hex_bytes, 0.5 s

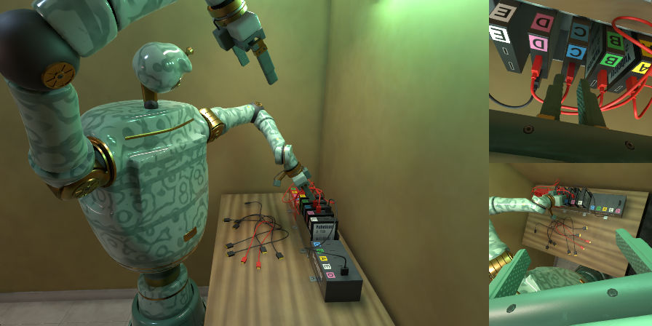R 26 9 627, 39 78 49, 46 30 -84, 110. L 254 501 982, 54 84 0, -1 1 100, 19. Base. Camera 700, -1 34 94, 100 2 0

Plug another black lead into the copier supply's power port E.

8008008008008008000008537D54948549895FED47800800800
